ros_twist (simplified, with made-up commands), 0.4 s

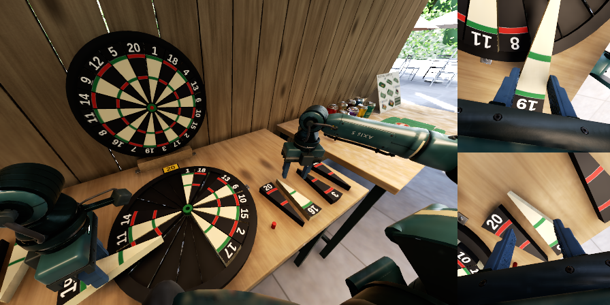R 398 -379 896, 0 0 -100, -37 -93 0, 57. L 305 171 911, -5 1 -100, -97 -24 5, 42. Base. Camera 112 -30 1272, 76 -28 -59, -34 -94 0

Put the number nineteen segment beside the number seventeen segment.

right_twist: {linear: {x: -0.054, y: -0.216, z: -0.037}, angular: {x: 0.02, y: 0.00, z: 0.91}}
right_gripper: {position: 0.057}
left_twist: {linear: {x: -0.011, y: -0.207, z: -0.010}, angular: {x: 0.10, y: 0.03, z: 1.50}}
left_gripper: {position: 0.036}
cmd_vel: {linear: {x: 0.000, y: 0.000}, angular: {z: 0.000}}
